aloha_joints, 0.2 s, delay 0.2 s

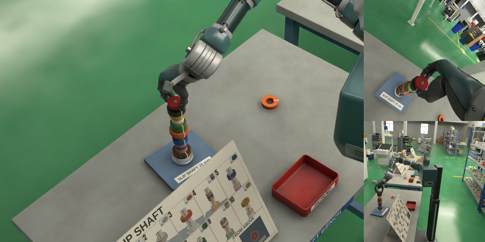R joints 109 15 -115 102 67 -76 109, 558 34 259, 0 -1 -100, 96 -29 0, 34, tips 16 22 124, 24 71 125, 6 71 125, -10 41 59, -21 40 53. Torso joints 753. Base. Camera -86 976 1396, 38 -57 -73, -87 -48 -8
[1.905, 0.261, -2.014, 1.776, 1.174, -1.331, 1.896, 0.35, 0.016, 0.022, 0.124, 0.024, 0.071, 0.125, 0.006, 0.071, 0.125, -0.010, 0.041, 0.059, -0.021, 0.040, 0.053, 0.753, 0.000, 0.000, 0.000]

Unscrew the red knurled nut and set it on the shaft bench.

[1.926, 0.465, -2.065, 1.841, 1.194, -0.787, 1.106, 0.20, 0.015, 0.041, 0.119, 0.022, 0.059, 0.122, 0.006, 0.060, 0.122, -0.010, 0.042, 0.057, -0.021, 0.042, 0.051, 0.753, 0.000, 0.000, 0.000]
